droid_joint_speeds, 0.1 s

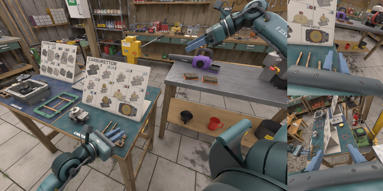R joints 138 89 -111 85 -55 74 -39, 470 -473 374, 64 52 -57, 62 -78 -2, 74. L joints 20 19 -48 109 -132 37 -20, 420 -99 79, 38 -88 -30, -92 -40 0, 16. Torso joints 434. Base. Camera 105 -42 512, 69 -39 -61, -49 -87 0

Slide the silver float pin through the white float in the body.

[0.00, 0.00, 0.00, 0.00, 0.00, 0.00, 0.00, 0.33, 0.01, 0.05, -0.17, -0.23, 0.33, -0.39, -0.34, 0.86, 0.000, 0.000, 0.000, 0.00]
